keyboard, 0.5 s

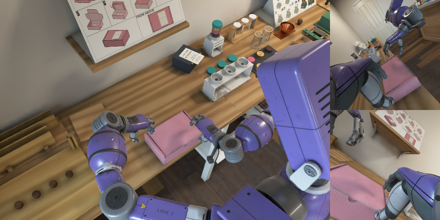R 152 1016 630, -26 87 43, -44 -50 75, 57, tips 15 6 124, 21 78 125, 4 79 125, -12 79 122. L -66 958 569, 11 99 8, -81 14 -57, 50, tips 15 -14 124, 21 -79 125, 4 -80 125, -12 -80 122. Base. Camera 1121, 2 81 59, 100 -2 0

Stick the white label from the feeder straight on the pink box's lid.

R> d27 r57 w98 i1 q6 x16 thumb 0 12 0 index 0 -1 0 middle 0 0 -1 ring 0 -1 0 L> x1
